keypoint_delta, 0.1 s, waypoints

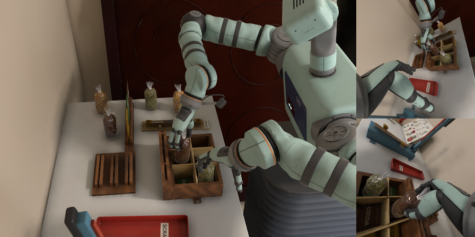R 12 796 819, 0 100 0, -64 0 -77, 34, tips 13 15 105, 18 62 105, 4 61 105. L 97 673 581, -1 100 0, 77 1 -64, 81, tips 13 10 103, 18 -89 104, 3 -89 106. Base. Camera 923, 0 65 76, 100 0 0

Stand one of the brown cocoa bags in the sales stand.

R499499500499500496504500504t500502500i500499500m500500500 L499500501500500498502501500t500500500i500500500m500500500 B500500500
